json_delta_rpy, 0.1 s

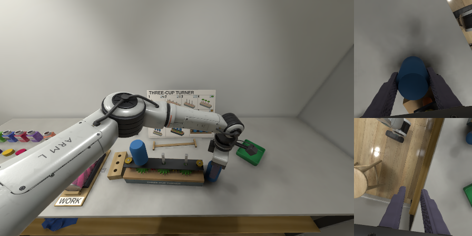R 270 -350 329, 0 0 -100, 96 28 0, 30. L 454 -102 71, 0 0 -100, -97 24 0, 56. Base. Head 10 38. Camera 155 14 572, 78 13 -61, 17 -99 0

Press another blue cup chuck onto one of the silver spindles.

{"left": {"position": {"x": 0.0, "y": -0.4, "z": 19.6}, "rotation": {"roll": 0.0, "pitch": 0.0, "yaw": 0.5}, "grip": 0.36}}
